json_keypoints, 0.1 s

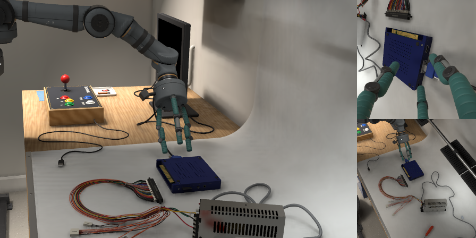R 687 28 56, 16 -68 -72, -90 20 -39, 68. Base. Camera 653 -1263 563, 2 95 -31, 100 -1 4
{"arm": {"points": [667.9, 109.1, 141.8, 727.0, 18.7, 73.3, 647.7, 36.5, 38.5]}, "base": [0.0, 0.0, 0.000]}

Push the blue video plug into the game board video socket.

{"arm": {"points": [677.6, 94.2, 157.3, 737.6, -2.6, 86.3, 640.5, 47.9, 36.9]}}
